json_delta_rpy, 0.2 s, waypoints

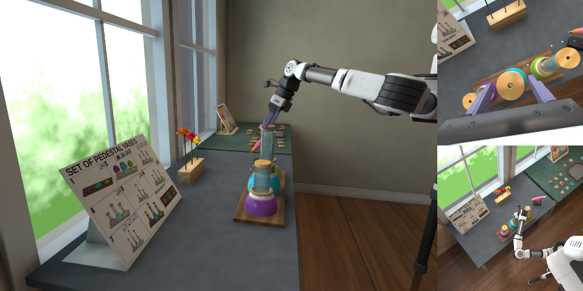R 768 110 1076, 43 -1 -90, -2 -100 0, 75. Base. Camera 506 1096 1255, 42 -87 -26, -90 -44 0

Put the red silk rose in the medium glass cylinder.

{"arm": {"position": {"x": -2.2, "y": 0.0, "z": 8.0}}}
